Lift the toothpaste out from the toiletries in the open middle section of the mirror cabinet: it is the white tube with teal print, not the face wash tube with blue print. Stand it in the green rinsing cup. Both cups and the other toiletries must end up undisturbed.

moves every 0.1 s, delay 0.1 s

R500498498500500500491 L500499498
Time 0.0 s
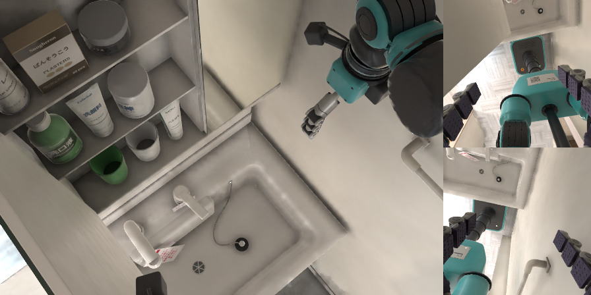C570 R545671329500600500579500561116e588595231 L490648239500600500579500561116e533597142

R493503498503500502500
R482512498507501505478
R470521497512502508500
R460527496516503510486
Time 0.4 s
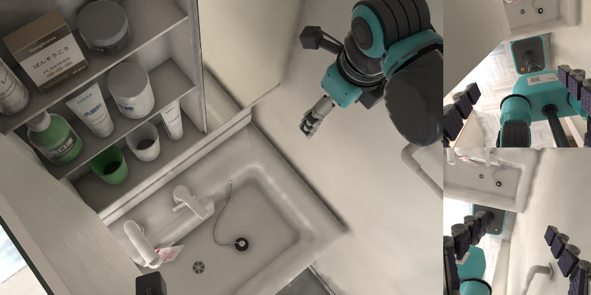C570 R542674329497600504580500560094e588595230 L490648239500600500579500561116e533597142

R454530496518504511500
R452532496519504512485
R451533496519504513500
R451533496519503513486
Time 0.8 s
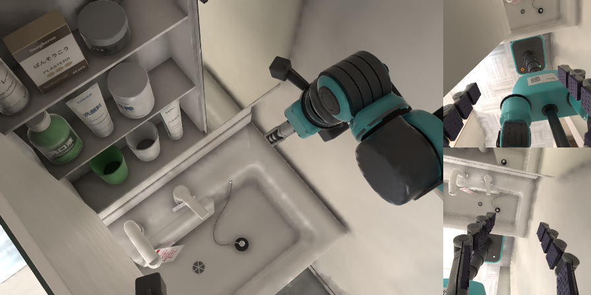C570 R526685328486596525582497556068e589595226 L490648239500600500579500561116e533597142

R452532497519503513500
R452532497519503513496
R451532496519503513500
R451532496519503513500
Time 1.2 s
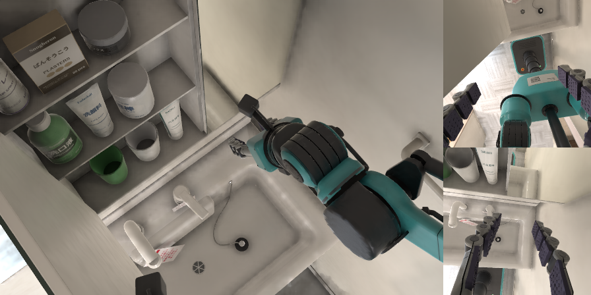C570 R509697328474584547585497552053e586595227 L490648239500600500579500561116e533597142

R451531496519503513500
R452531496519503513500
R456529496517503512500
R462525496514503510500
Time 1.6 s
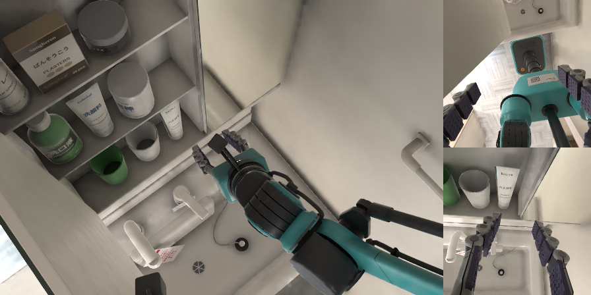C570 R492708327465567566588498548053e573599236 L490648239500600500579500561116e533597142

R474516496510502507500
R487508497 L502498499
hold
R501499499
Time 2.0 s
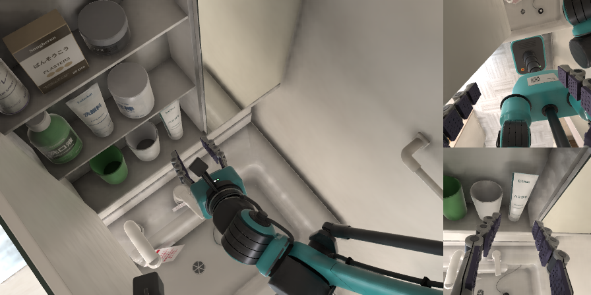C570 R484714327462556574589500546053e559605243 L489648239500600500579500561116e533597142

hold
hold
hold
hold
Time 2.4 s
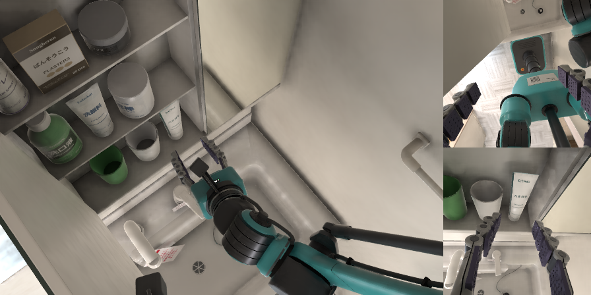C570 R484714327462556574589500546053e559605243 L490648239500600500579500561116e533597142

R501497498
hold
hold
hold
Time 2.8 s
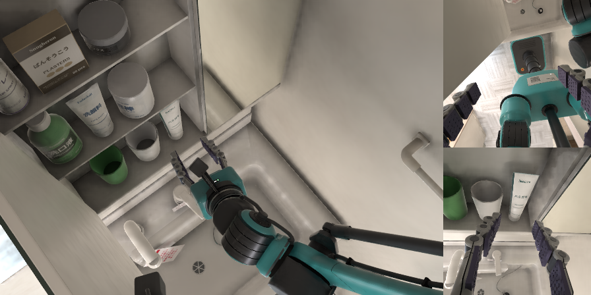C570 R484714326462556574589500546053e559605243 L490648239500600500579500561116e533597142

hold
R495501513 L501499499
R488504526
R481506540
R477507546500499501500
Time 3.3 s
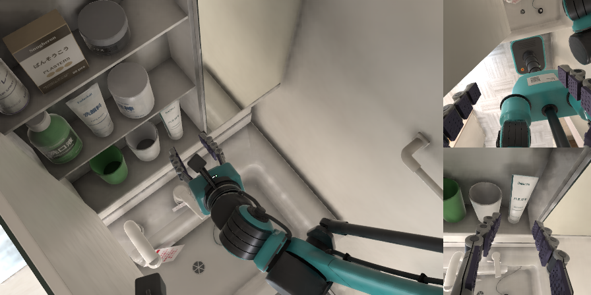C570 R483714328462556574589500546053e558607245 L490648239500600500579500561116e533597142

R479506542
R484503533
R489500522
R493498514
